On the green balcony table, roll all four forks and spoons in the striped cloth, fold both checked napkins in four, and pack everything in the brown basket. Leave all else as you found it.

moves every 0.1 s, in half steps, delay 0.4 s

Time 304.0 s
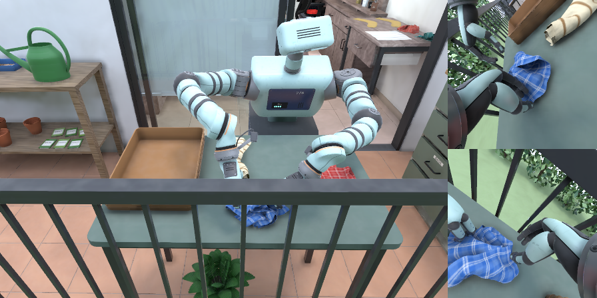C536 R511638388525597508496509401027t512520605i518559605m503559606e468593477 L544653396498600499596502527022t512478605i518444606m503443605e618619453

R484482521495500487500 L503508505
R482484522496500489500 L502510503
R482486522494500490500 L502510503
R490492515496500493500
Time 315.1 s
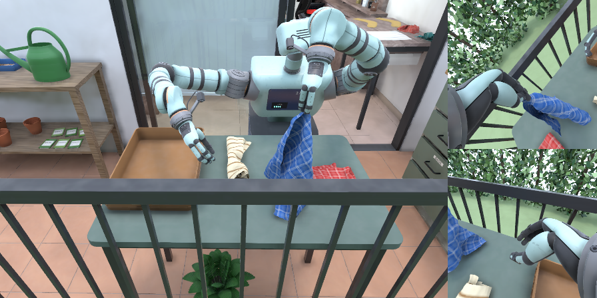C536 R491619411564576490495492400027t512520605i518559605m503559606e444597510 L550582409492600502525500597000t511454599i517465601m503455604e616572467

hold
hold
hold
hold
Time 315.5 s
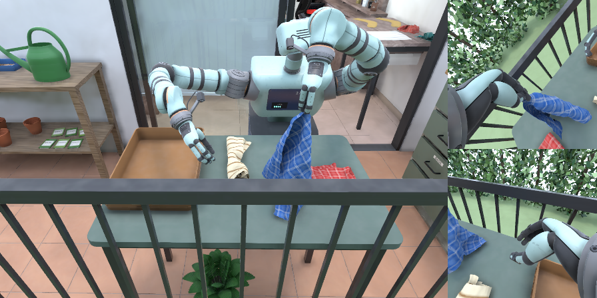C536 R491619411564576490495492400027t512520605i518559605m503559606e444597510 L550582409492600502525500597000t511454599i517465601m503455604e616573467

hold
hold
hold
hold
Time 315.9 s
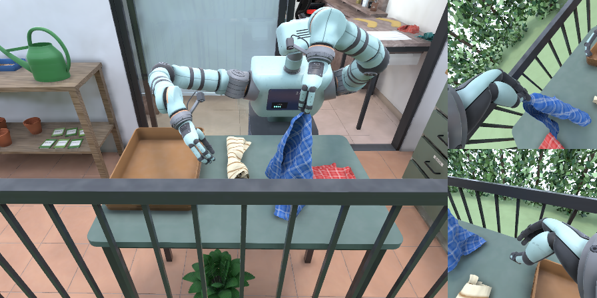C536 R491619411564576490495492400027t512520605i518559605m503559606e444597510 L550582409492600502525500597000t511454599i517465601m503455604e616573467

hold
hold
hold
hold
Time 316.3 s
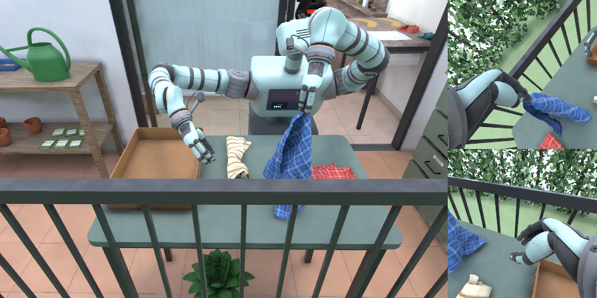C536 R491619411564576490495492400027t512520605i518559605m503559606e444597510 L550582409492600502525500597000t511454599i517465601m503455604e616573467

hold
hold
hold
R509494516502512499500t501499500i500501500m500501500 L504492502499496503500
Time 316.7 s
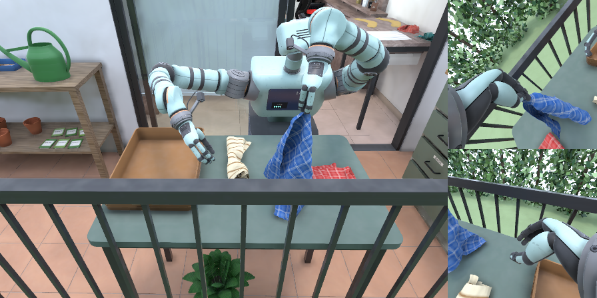C536 R491619411564576490495492400027t512520605i518559605m503559606e444597510 L550582409492600502525500597000t511454599i517465601m503455604e616573467

R515492530502522499500t501498500m500502500 L505488501500490504500
R519490537502526499500i500501500 L506486503500488504500
R521492536503526498500t500498500i500501500 L506488503500490504500
R523494533503526498500i500501500 L505488501500490504500
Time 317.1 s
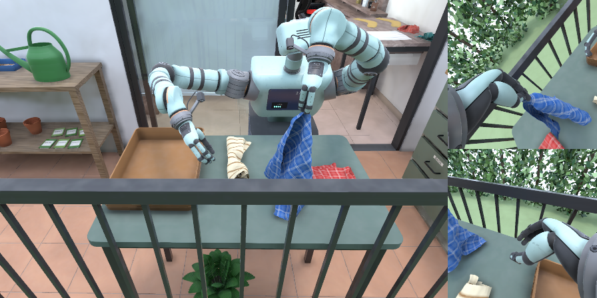C536 R491619411564576490494492401027t512520605i518559605m503559606e444597511 L550582408491600502525500597000t511454599i517465601m503455604e616572467

R521496529503526498500i500501500m500501500 L505490501500488504500
R521494529504524495500t500499500i500501500 L505490501500488504500
R523494528502524496500t500499500i500501500 L505488501500490504500
R525496527503526498500i500501500 L505490501500490504500
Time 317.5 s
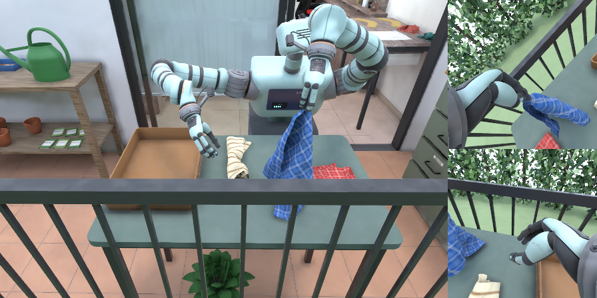C536 R495618419562576479474494404031t513518605i518561605m503561606e442595518 L551580408488599502517500599000t511454599i517465601m503455604e615571468

R527496526503526498500t500498500i500501500m500501500 L505490501499488505500
R526496522503526498500i500501500 L505490501499490505500
R525496520503526498500i500502500m500502500 L504490502500490504500
R527498519501524497500i500501500 L504492502500488504500
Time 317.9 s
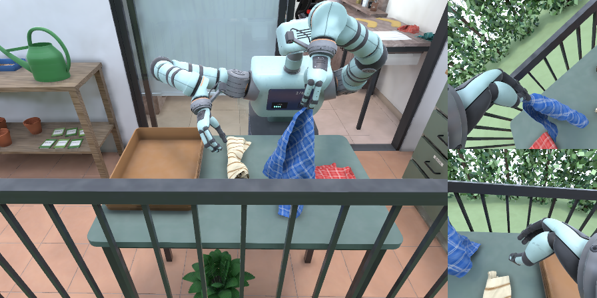C536 R499618423559575470458496409032t513517605i518562605m503562606e442595521 L551579408485599501509500600000t511454599i517465601m503456604e614570469

R527498519498522497500t500499500i500501500 L504494502500490504500
R530498520497522499500e512488468 L503492501500490504500
R532502519497522499500t500498500i500501500m500501500 L503492501500490504500
R531502517497522499500 L504494502499490503500
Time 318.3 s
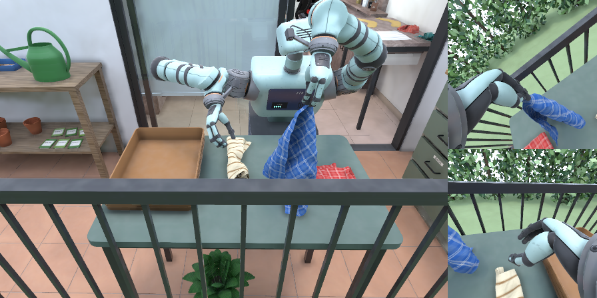C536 R505618428552575459438500421036t513515605i518563605m503563606e443594517 L551577408481598500500500600000t511454599i517465601m503456604e614569470

R532504516496522498500i500502500m500501500 L504494502498490504500
R534506515496522498500 L504494502498490504500e496494505
R534506515499522498500t500499500m500501500 L504494502500492504500
R536506514499522498500 L504492502500492504500
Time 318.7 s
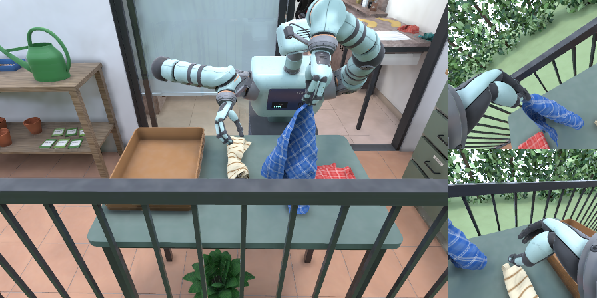C536 R510619432545573448426499433038t512514605i518564605m503564606e446591509 L551576407478597498492500600000t511453599i517465601m503456604e613569471

R538508513497522499500t500498500i500501500m500502500 L504494502498490504500
R538510513497522499500 L504494502498490504500
R538510513497522499500i500502500e563472445 L504494502500490504500
R538512510497522499500e567464452 L502494503500490504500
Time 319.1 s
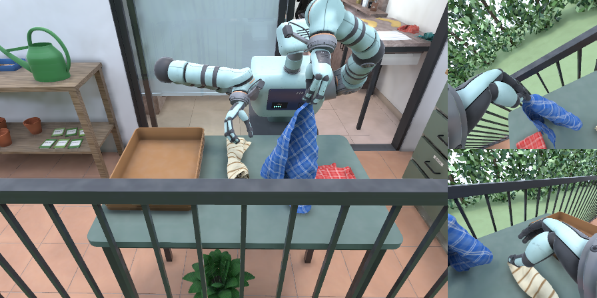C536 R517620434537571440415499447040t512513605i518566605m503565606e454588497 L551575407475597496485500599000t511453599i517465601m503456604e612567472

R539512508499522498500t500499500m500501500e572464456 L502496503498490504500
R541512507498522497500e577468461 L504496502498490504500
R539510508496522498500e575472466 L504496502499492503500
R524506505e546488480 L503498501501496502500
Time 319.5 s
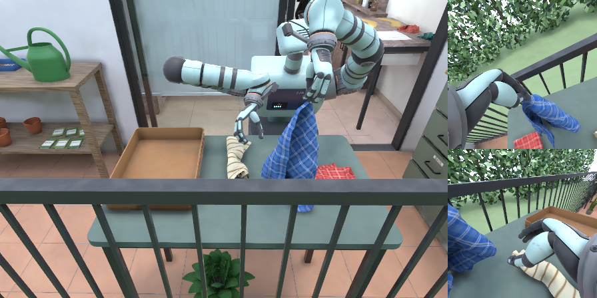C536 R524623436528569433408499460042t512512605i518567605m503567606e463583488 L551574406473596494478500598000t511453599i517465601m503456604e612567472

R508500502500504500500
hold
hold
hold
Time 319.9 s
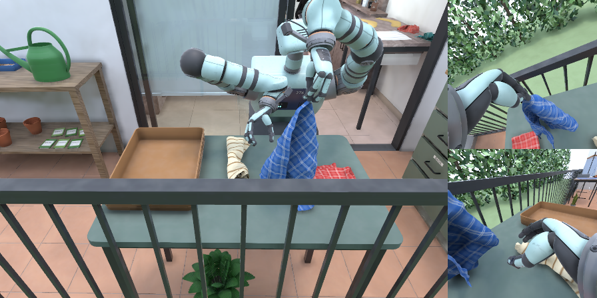C536 R533626437516567427402500478044t512511605i518568605m503568606e481575479 L552574406471595491471500596000t511453599i517465601m503456604e611567473

hold
hold
hold
hold
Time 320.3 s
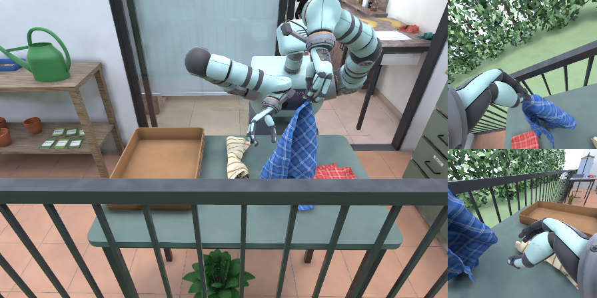C536 R533627437516567427402500479044t512511605i518568605m503568606e482575479 L551574406471595491471500596000t511453599i517465601m503456604e611567473

hold
hold
hold
hold
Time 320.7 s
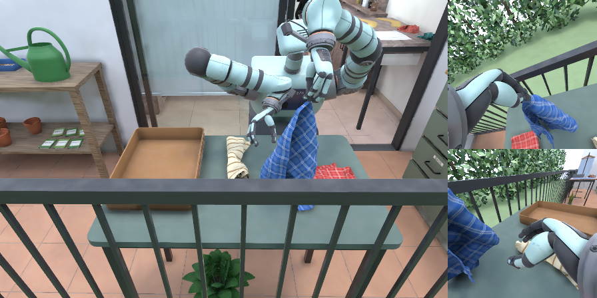C536 R533627437516567427402500479044t512511605i518568605m503568606e481575479 L551574406471595491471500596000t511453599i517465601m503456604e611567473

hold
hold
hold
hold
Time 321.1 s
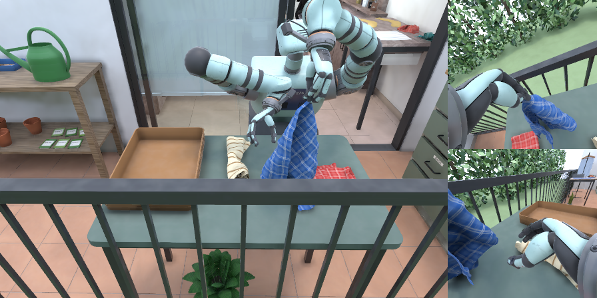C536 R533627437516567427402500479044t512511605i518568605m503568606e481575479 L551574406471595491471500596000t511453599i517465601m503456604e611567473

R522498501497504499500t501502500i500499500m500499499
R541500499495506499500i500497500m500497500e559484482
R547500498493508500500t501507499i500496499m500497499e567480484
R545500497493508500500t500502500i500498500m500498500e566486487
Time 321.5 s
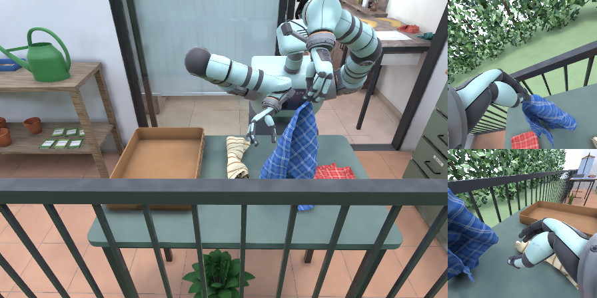C536 R533627437516567427402500479044t512511605i518568605m503568606e481575479 L551574406471595491471500596000t511453599i517465601m503456604e611567473

R539504496495508499500t500505500i500497500m500498500e561490490
R534504494495508499500t500512498i499492499m500495499e555494491 L500496504
R531504494493508500500t499500500i499500500m500499500e551498492
R526504492493508500500t500507499i500495500m500496500e544500493
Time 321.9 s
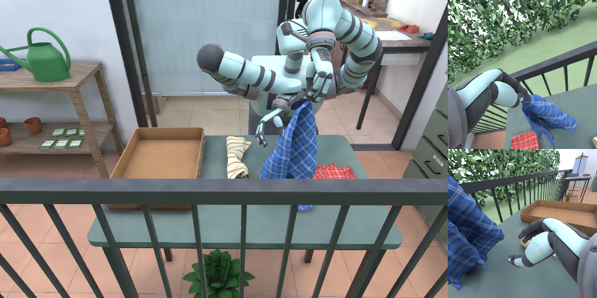C536 R542627436512563424401500484037t513516604i518564605m503565605e495570476 L552574406471595491471500596000t511453599i517465601m503456604e611567473

R525504490495506499500t500496501i500501501m500499501e537504492
R521506488497504499500m500498500e530508492
R517510486497504499500i500501500e528508493
R515510482497504499500t500499500i500499500m500499500e529506495
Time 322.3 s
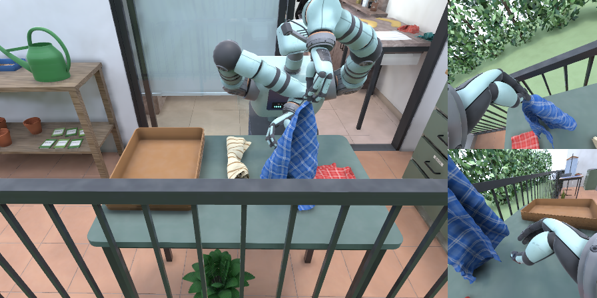C536 R548629434507559420400500491029t513520604i517561605m503562605e507569475 L551574406471595491471500596000t511453599i517465601m503456604e611567473

R512510481497504499500i500499500
R509508483496504500500
R504508484
R501506486
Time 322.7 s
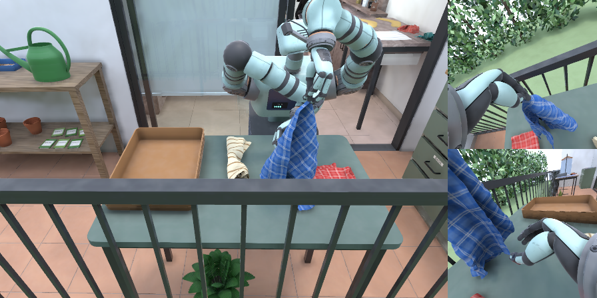C536 R552631430504558418400500495029t513518604i517560605m503560605e514569474 L551574406471595491471500596000t511453599i517465601m503456604e611566473

R499504487
R499504487e504508495
R499504487e505504497
R500502488e503504498
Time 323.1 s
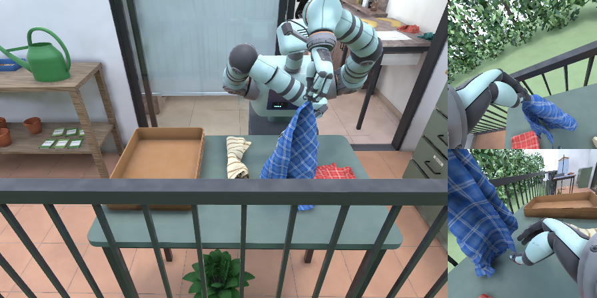C536 R553634426502556417400500497028t513519604i517559605m503560605e517571472 L552574406471595491471500596000t511453599i517465601m503456604e611566473

hold
R500498500
hold
hold
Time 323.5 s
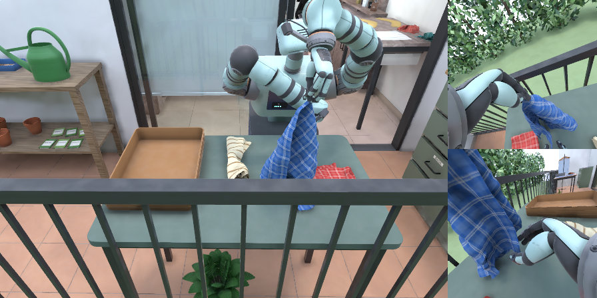C536 R553635423503556417400500497028t513519604i517559605m503560605e518572472 L552574406471595491471500596000t511453599i517465601m503456604e611566473

hold
hold
hold
R500496500t500501500i500499500m500499500
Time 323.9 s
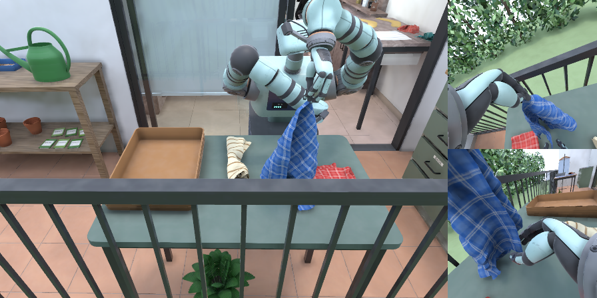C536 R553635422503556417400500497028t513519604i517559605m503560605e518572472 L551574406471595491471500596000t511453599i517465601m503456604e611567473

R501496497t500507499i500494499m500497499
R501496497500502500500t500502500i500497500m500498500
Rt500501500m500499500
R500496500t501511497i500493498m500496499
Rt500501500i500498500m500498500
Rt500500501m500498500
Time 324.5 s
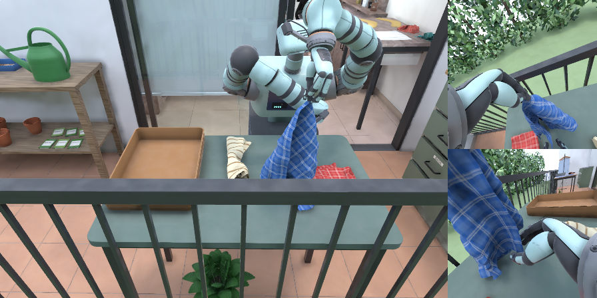C536 R553635422502556417400500497023t513522604i517556605m503558605e518572472 L552574406471595491471500596000t511453599i517465601m503456604e611567473

Rt500504499i500496499m500498499
Rt500499501i500500501m500499501
Rt500505499i500497499m500499500
Rt501514496i500491497m500495499
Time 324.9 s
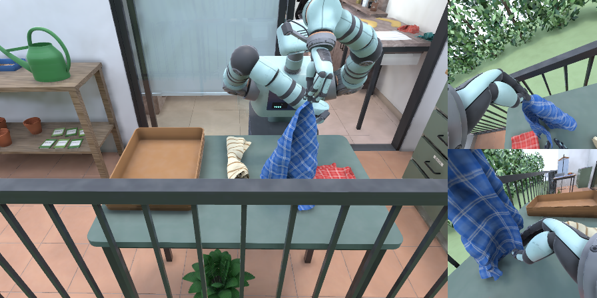C536 R553635421502556417400500498015t513527603i517553605m503555605e518572472 L552574406471595491471500596000t511453599i517465601m503456604e611567473

Rt500501501i500499500m500497500
Rt500502500i500498500m500498500
Rt499495502i500504502m500500501
Rt500502500i500499500m500499500
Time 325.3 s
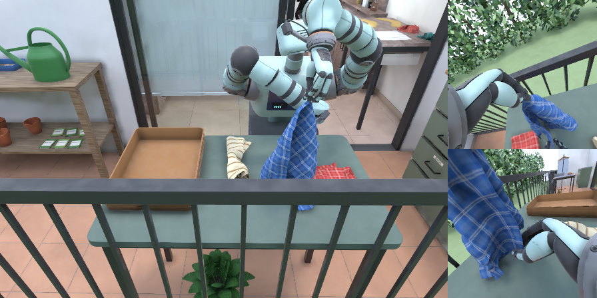C536 R553635421502556417400500498012t513528604i517551605m503554605e518572472 L552574406471595491471500596000t511453599i517465601m503456604e611567473

Rt501513495i500492497m500495498
Rt500501500i500499500m500499500
Rt501506498i500496499m500497499
Rt502515493i499490496m500495498
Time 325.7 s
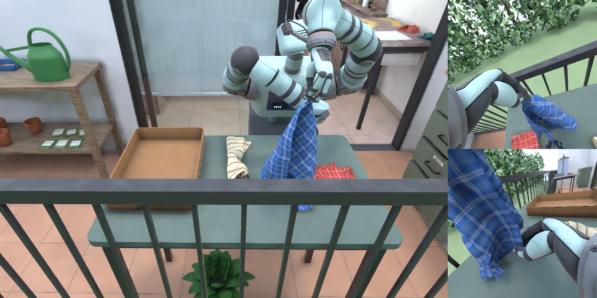C536 R553635421502556417400500498007t513531604i518549605m503551605e518572472 L552574406471595491471500596000t511453599i517465601m503456604e611567473

Rt503525487i499483492m501491496
Rt503524487
hold
Rt504523487i500482491m500494497
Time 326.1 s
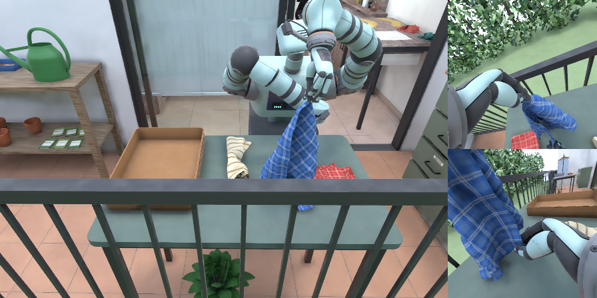C536 R553635421502556417400500498000t513535603i518546604m503548604e518572472 L552574406471595491471500596000t511453599i517465601m503456604e611567473

hold
Ri500481491
Rm500494498
hold
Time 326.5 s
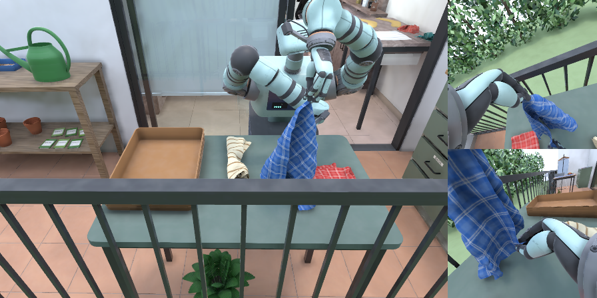C536 R553635421502556417400500498000t513538602i516547604m504545603e518572472 L552574406471595491471500596000t511453599i517465601m503456604e611567473

Rm500493497
Rt504524486i499480490
hold
hold
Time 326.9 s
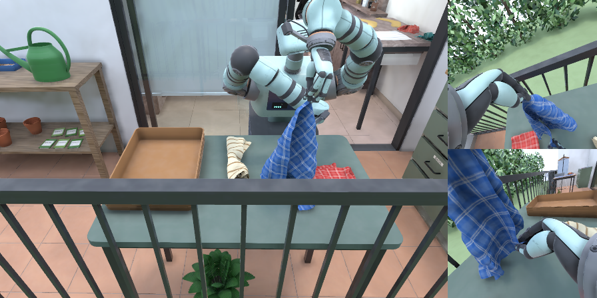C536 R553635421502556417400500498000t513538602i517546605m504545603e518572472 L552574406471595491471500596000t511453599i517465601m503456604e611567473

hold
Rt504518490
Rm501495498
hold
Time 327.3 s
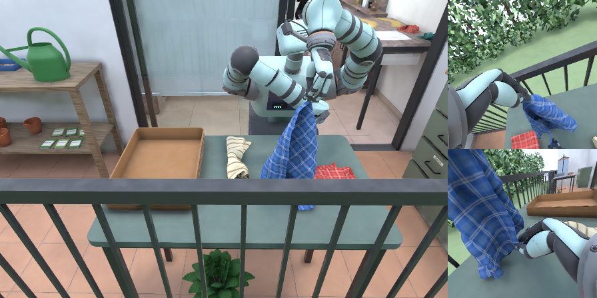C536 R553635421502556417400500498000t512543600i518544604m503542602e518572472 L552574406471595491471500596000t511453599i517465601m503456604e611567473

hold
hold
Rt505517489m501494497
hold
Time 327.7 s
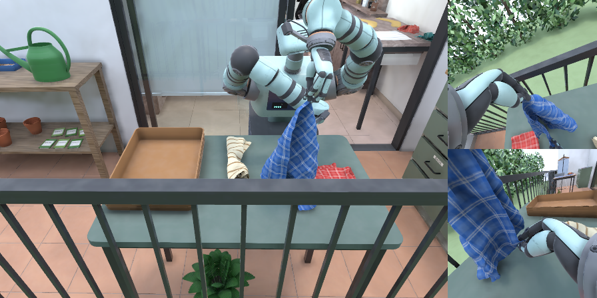C536 R553635421502556417400500498000t512545600i519543604m503543603e518572472 L552574406471595491471500596000t511453599i517465601m503456604e611567473

hold
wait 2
R479480503504490502500 L506486506500498500500
R458464503508480507500 L510476510
R452458505509478508500 L509474516
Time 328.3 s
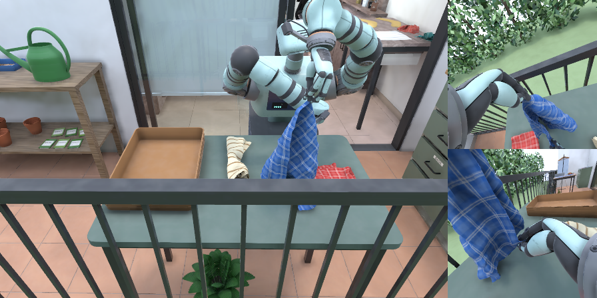C536 R553635421502556417400500497000t512545600i519544604m503543603e518572472 L552574406471595491471500596000t511453599i517465601m503456604e611567473

R454458504509478511500 L511476515499498498500
R459460501509478511500 L515478510
R463460500510478510500 L517480509500498500500
R466462501510478510500 L518484511
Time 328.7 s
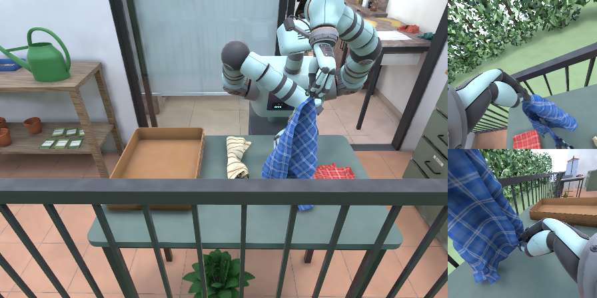C536 R548631422508560420401497488000t512545600i519544604m503543603e511569474 L553571407471595491470500595000t511453599i517465601m503456604e610566474

R469462502508476509500 L519486512502498499500
R471460503508478509500 L520488511
R473462502510478510500t504516490 L522488510499498498500
R476462502510478510500 L525490511
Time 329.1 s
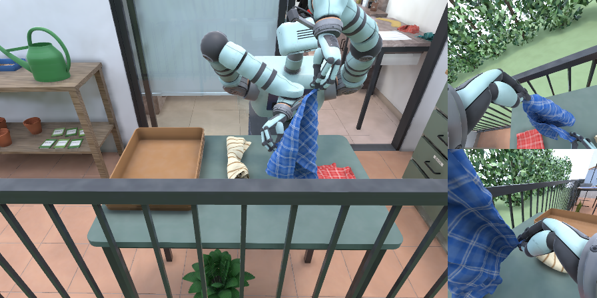C536 R538622422518567428406490468000t512546599i519543604m503543603e491563484 L556566409471595490468500595000t511453599i517465601m503456604e612563476

R478464501509478508500e444518523 L527492510502498499500
R479464500508476509500e447526517 L527492510
R482464501508476509500e453526515 L527492510
R487464501509478508500e465524511 L529494511
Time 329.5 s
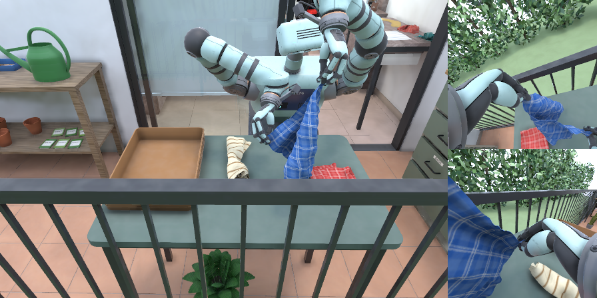C536 R532614422524574437414487451000t512546599i519543604m503543603e478563492 L561564411472596490467501594000t511453599i517465601m503456604e617562476

R494464501510478510500e473522506 L531496510500498500500
R498466501509478511500e480520502 L531498510
R500466500508476509500 L532502512501498497500
R503466501509476508500 L532506512
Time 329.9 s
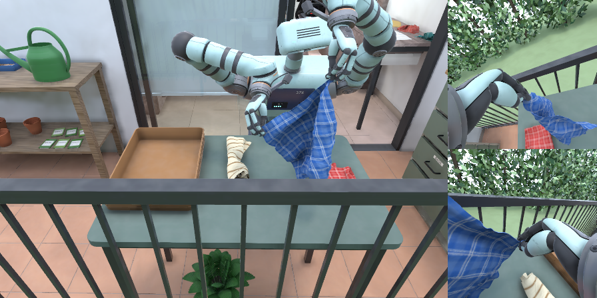C536 R528607422530580448425485435000t512546599i519543604m503543603e468568497 L566563412473596490467500594000t511453599i517465601m503456604e623560476

R505466501509478508500 L532508512
R504468500509478508500e498508492 L534510511500498500500
R504468500509476511500e498508489 L536514510
R504470500509476511500 L535516508502498499500
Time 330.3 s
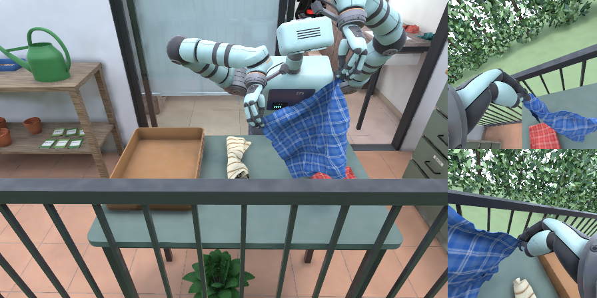C536 R527600422532586459439486422000t512546599i519543604m503543603e464570498 L573564414474596490465500594000t511453599i517465601m503456604e631560476

R507470500509478508500 L536514510
R509470499509478508500 L537516511
R513470499508476509500 L537518509502498499500
R521472500508476509500 L537520509
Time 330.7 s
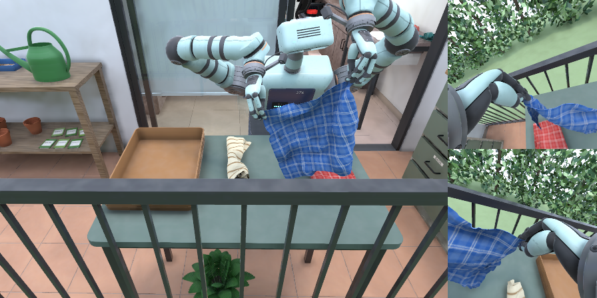C536 R528594422531591472455488412000t512546599i519543604m503543603e464571498 L580568415474596490464500593000t511453599i517465601m503456604e640561477

R525472499510478510500 L538522510
R530474499510478510500 L538522510499498498500
R535474501508478509500 L538524510
R538474501508478509500 L538528510502498499500
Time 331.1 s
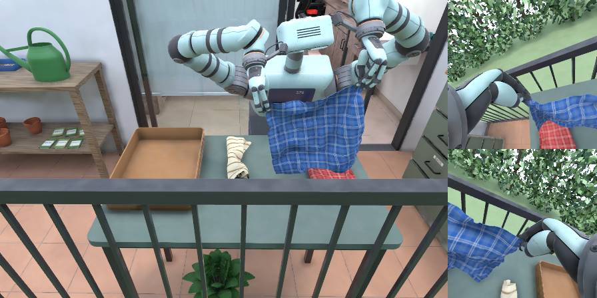C536 R531588422529594484472492404000t512546599i519543604m503543603e467569496 L588573417475596490463500593000t511453599i517465601m503456604e649563478

R537476500509478508500 L537526509
R523486500505486504500 L524514505
hold
R498498504500500500500 L498496504
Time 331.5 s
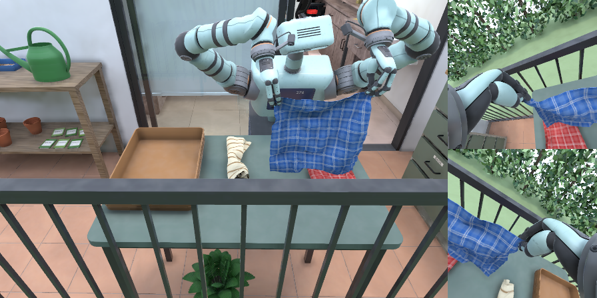C536 R538583422523597495489498401000t512546599i519543604m503543603e475565492 L597579419476596489461500592000t511453599i517465601m503456604e659566479

hold
R499496503
hold
hold
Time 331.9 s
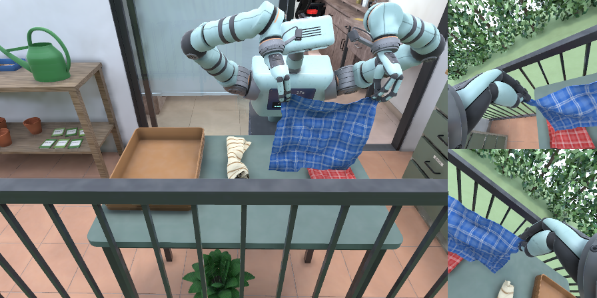C536 R541581422521598499496500400000t512546599i519543604m503543603e478564491 L600581419476597490461500592000t511453599i517465601m503456604e662567480

hold
hold
hold
hold
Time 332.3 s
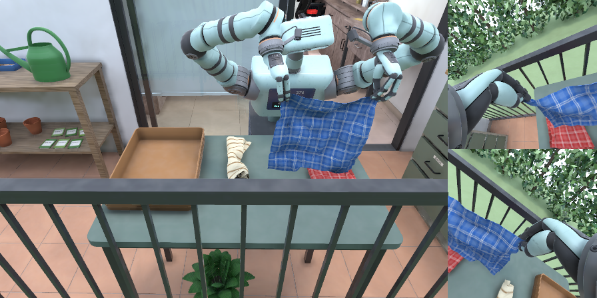C536 R541581422521598499495500400000t512546599i519543604m503543603e478564491 L600581419476597490461500592000t511453599i517465601m503456604e662567480

hold
B496501500
B487502500
B475503500
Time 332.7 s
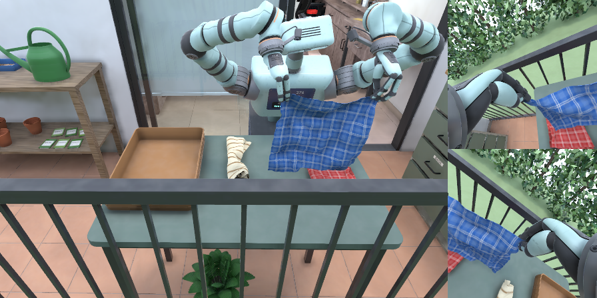C536 R541581422521598499495500400000t512546599i519543604m503543603e478564491 L600581419476597490461500592000t511453599i517465601m503456604e662567480

B463504500
B452506501
B445507501
B441508500
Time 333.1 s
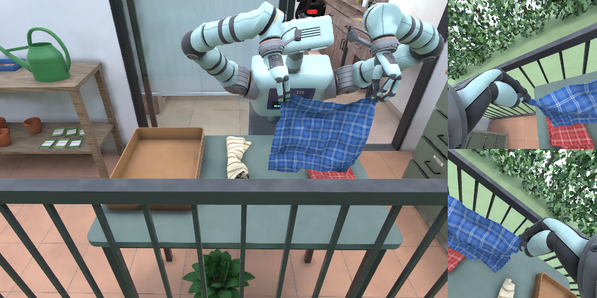C536 R542582426521598500495501400000t512546599i519543604m503543603e479564497 L600582423476597491461499592000t511453599i517465601m503456604e663567486

B439508500
B440508501
B444507501
B450507500
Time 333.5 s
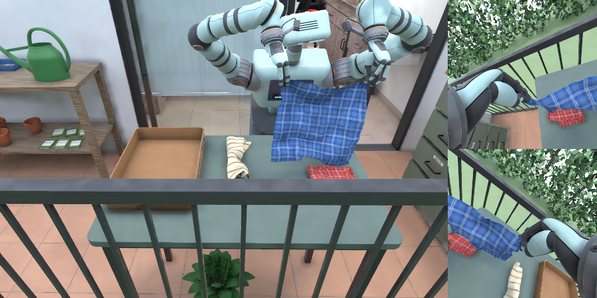C536 R546581451521598499496500400000t512546599i519543604m503543603e483564520 L605581449476597490461500592000t511453599i517465601m503456604e667567509

B459506500
B470504500
B482502500
hold
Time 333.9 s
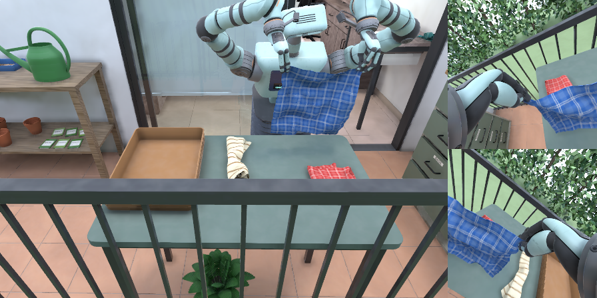C536 R551581476521598499496500400000t512546599i519543604m503543603e488564544 L610581474476597490461500592000t511453599i517465601m503456604e672567534

hold
hold
hold
hold
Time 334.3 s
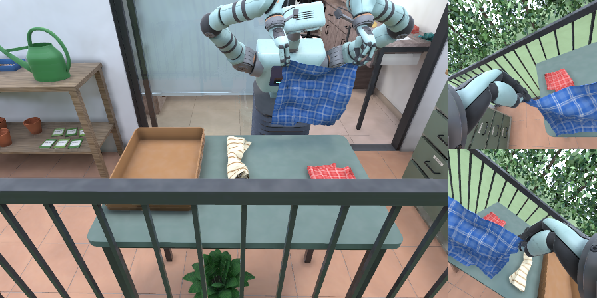C536 R553581485521598499496500400000t512546599i519543604m503543603e490564553 L611581482476596490461500592000t511453599i517465601m503456604e673567542

hold
hold
hold
hold
